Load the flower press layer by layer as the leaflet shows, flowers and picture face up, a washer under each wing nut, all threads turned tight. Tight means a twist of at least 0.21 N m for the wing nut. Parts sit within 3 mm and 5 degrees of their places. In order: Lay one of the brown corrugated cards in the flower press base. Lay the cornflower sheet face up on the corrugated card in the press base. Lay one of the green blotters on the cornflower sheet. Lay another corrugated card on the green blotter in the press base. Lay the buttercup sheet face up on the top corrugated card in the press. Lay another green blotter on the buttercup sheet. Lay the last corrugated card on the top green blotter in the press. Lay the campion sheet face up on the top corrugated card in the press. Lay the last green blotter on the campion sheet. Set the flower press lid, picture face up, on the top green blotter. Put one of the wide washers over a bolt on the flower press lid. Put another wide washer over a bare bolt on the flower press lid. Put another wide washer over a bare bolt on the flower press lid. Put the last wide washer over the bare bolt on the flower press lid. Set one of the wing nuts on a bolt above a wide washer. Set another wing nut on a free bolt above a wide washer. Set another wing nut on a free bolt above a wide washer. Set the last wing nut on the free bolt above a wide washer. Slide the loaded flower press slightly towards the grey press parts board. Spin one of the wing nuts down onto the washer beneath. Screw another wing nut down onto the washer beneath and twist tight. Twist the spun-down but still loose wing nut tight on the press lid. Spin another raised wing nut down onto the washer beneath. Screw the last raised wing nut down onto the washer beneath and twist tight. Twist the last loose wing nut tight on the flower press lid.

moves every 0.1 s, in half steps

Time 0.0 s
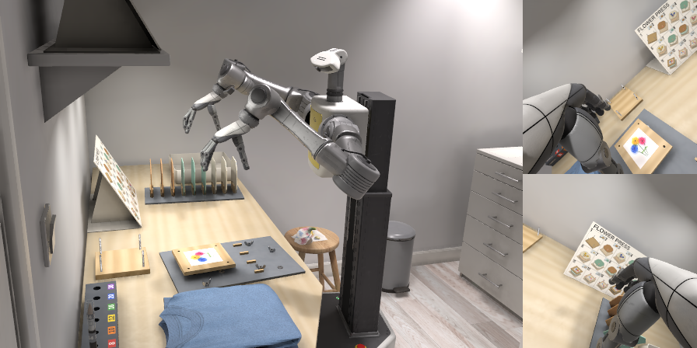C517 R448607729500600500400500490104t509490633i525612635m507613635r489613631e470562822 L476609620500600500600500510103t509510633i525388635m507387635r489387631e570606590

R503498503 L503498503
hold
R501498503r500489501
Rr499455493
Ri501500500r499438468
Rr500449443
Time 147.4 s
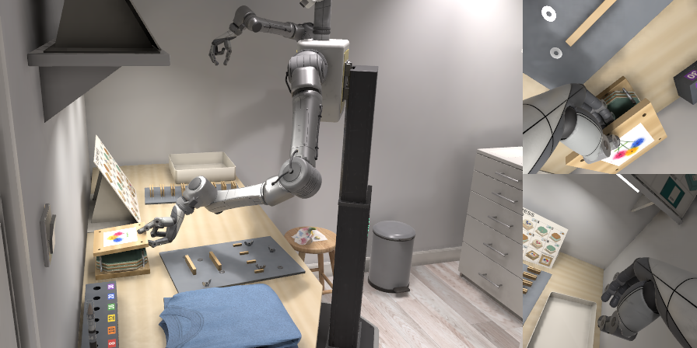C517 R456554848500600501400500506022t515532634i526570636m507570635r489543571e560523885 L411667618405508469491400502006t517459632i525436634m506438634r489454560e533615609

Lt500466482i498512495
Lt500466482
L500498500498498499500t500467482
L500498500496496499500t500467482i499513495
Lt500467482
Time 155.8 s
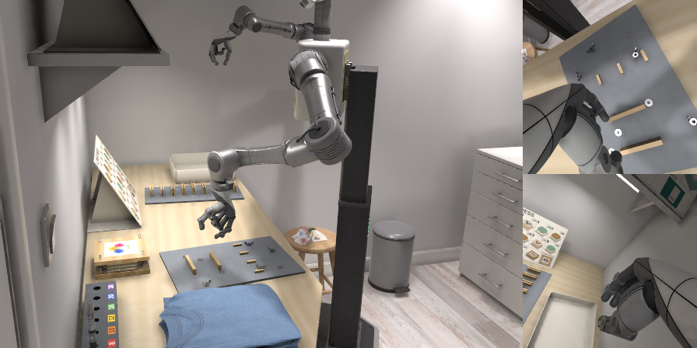C517 R456554848500600501400500506022t515532634i526570636m507570635r489543571e559523885 L467664616446580474438442447031t514482624i516417625m506453580r489457571e548580585

L605516484523478472500t502491497i501509497e544460490
L605518484523480472500i501510499e543462492
L603520484523480470500t501496500i501505500e540468495
L603520484523480470500t501497500i501505500e537472498
L603518486523480472500t501496500i501504500e538474501
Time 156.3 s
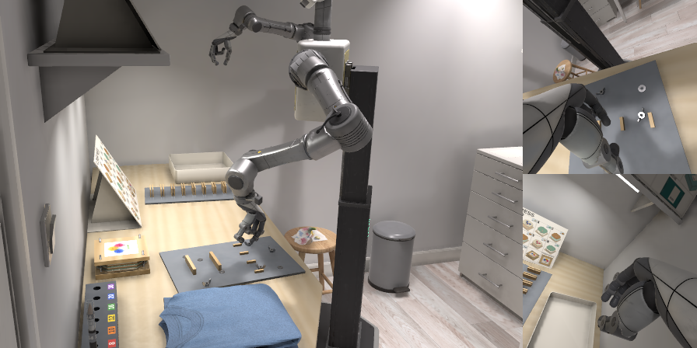C517 R456554848500600501400500506022t515532634i526570636m507570635r489543571e559523885 L493669613471594484439469427018t516474622i518427624m506453580r489457571e561570583

L602520483523480472500i500504500e533482503
L603520484523480470500t501496500e532488505
L590530485521480471500t501494499i501507498m500500499r500500499
L566548487521480471500t500499500i500501500m500499500r500500501
L539546491518486479500t500499500r500500501
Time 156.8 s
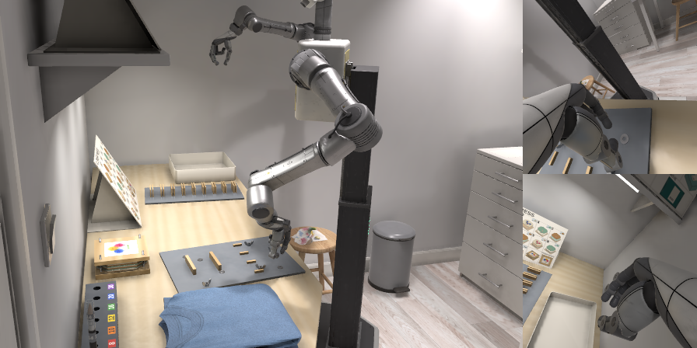C517 R456554848500600501400500506022t515532634i526570636m507570635r489543571e559523885 L519678610498600502450501413008t517468622i519433623m506453579r489457571e567571585

L517524495508494488500m500500501
hold
hold
hold
hold
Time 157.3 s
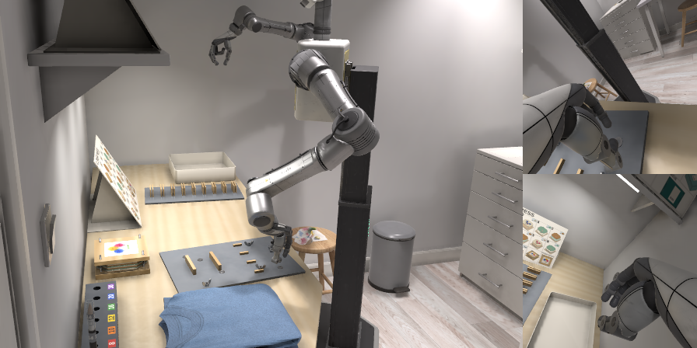C517 R456554848500600501400500506022t515532634i526570636m507570635r489543571e559523885 L521681609503600506453506412009t517468622i518431624m506453580r489457572e566573586

hold
L499514502
L501528504499498502500
L501528504
L501522503
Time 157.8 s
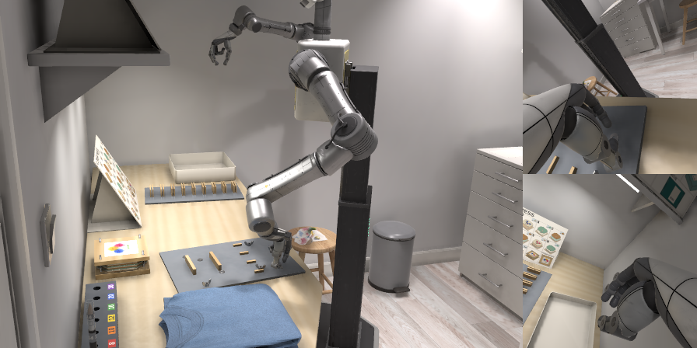C517 R456554848500600501400500506022t515532634i526570636m507570635r489543571e559523885 L520686610503600505453506412009t517468622i518431624m506453580r489457572e566577587

L502518501
L502516501
L502510501
Lt500501500
Lt500501501
hold
Lt500500501i500501500
Lt500497501i500505500
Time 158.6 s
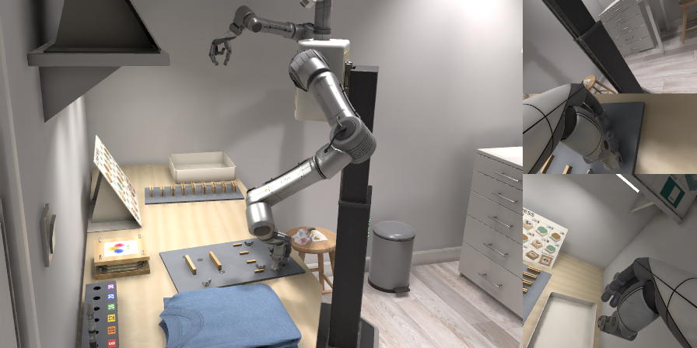C517 R456554848500600501400500506022t515532634i526570636m507570635r489543571e559523885 L521689610503600505453506412009t517468622i518431624m506453580r489457572e565580588

hold
Lt501496501i501505500
Lt501496500i501505500
Lt501496500i501505500
Lt501496500i500505500
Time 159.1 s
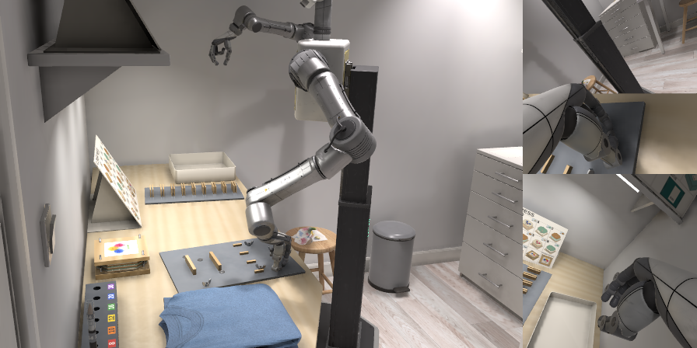C517 R456554848500600501400500506022t515532634i526570636m507570635r489543571e559523885 L520689610503600505453506412002t517464622i519437624m506454580r489457572e565580588

Lt501496500i500505500
Lt500498499i500502499r500500499
Lt501495498i501504497m500500497r500500497
L501502496
L501494496i501505498m500500496r500500497
